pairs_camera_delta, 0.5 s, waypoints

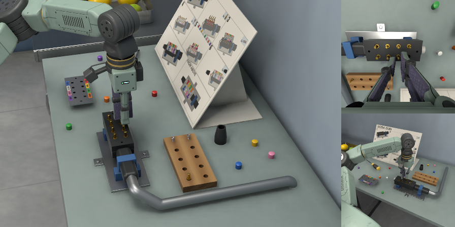R -111 3 1361, 0 80 60, -25 -58 77, 12. Camera 905, 0 -80 -60

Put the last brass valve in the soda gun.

position x=+64 y=+19 z=-59 rotation rx=+0.0 ry=+0.1 rz=+0.0 grip=+7
